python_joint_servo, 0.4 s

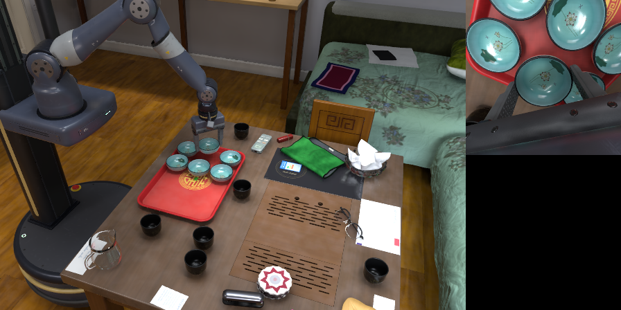R joints -24 65 77 -1 38 66, 518 199 70, 0 -1 -100, -67 -75 1, 81. Torso joints 460. Base. Camera 1055 -883 930, -30 74 -60, 92 38 1
arm.servo_j([-0.412, 1.142, 1.343, -0.009, 0.662, 1.149])
arm.gripper.move(0.081)
torso.move(0.460)
base.move(0.000, 0.000, 0.000)

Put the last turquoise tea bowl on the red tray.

arm.servo_j([-0.412, 1.182, 1.326, -0.009, 0.639, 1.149])
arm.gripper.move(0.075)
